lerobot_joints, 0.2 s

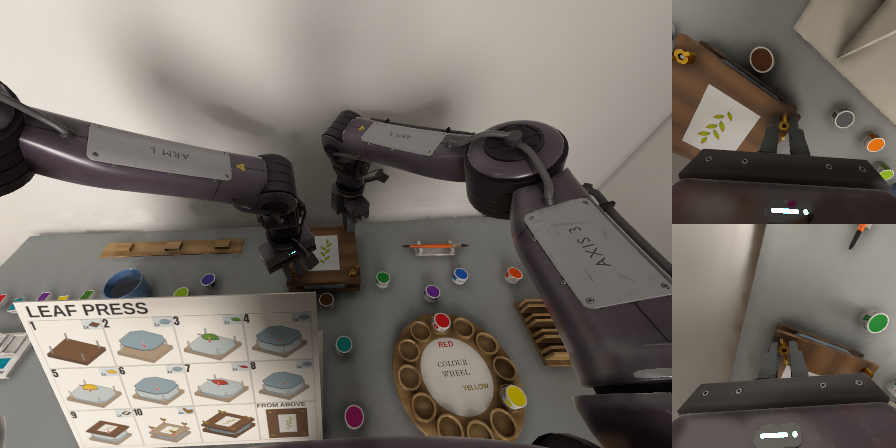R joints 97 4 -116 52 -74 21 24, 609 -68 74, 0 -1 -100, -91 -42 0, 14. L joints 115 17 -128 102 -56 17 23, 467 78 74, 0 0 -100, -52 86 0, 14. Torso joints 690. Base. Camera 136 -5 600, 67 -4 -74, -6 -100 0
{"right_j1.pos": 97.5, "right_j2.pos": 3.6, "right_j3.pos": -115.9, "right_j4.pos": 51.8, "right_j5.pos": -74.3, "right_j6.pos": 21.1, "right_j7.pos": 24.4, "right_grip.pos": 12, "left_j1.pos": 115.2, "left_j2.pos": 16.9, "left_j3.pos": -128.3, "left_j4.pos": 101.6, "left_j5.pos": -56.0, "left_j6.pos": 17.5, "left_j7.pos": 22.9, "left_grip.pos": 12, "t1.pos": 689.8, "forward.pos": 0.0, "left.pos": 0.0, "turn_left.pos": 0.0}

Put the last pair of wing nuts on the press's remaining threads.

{"right_j1.pos": 97.1, "right_j2.pos": 3.7, "right_j3.pos": -115.6, "right_j4.pos": 51.3, "right_j5.pos": -74.4, "right_j6.pos": 21.0, "right_j7.pos": 53.4, "right_grip.pos": 38, "left_j1.pos": 115.6, "left_j2.pos": 16.3, "left_j3.pos": -129.1, "left_j4.pos": 101.7, "left_j5.pos": -54.9, "left_j6.pos": 17.7, "left_j7.pos": -6.1, "left_grip.pos": 38, "t1.pos": 690.4, "forward.pos": 0.0, "left.pos": 0.0, "turn_left.pos": 0.0}
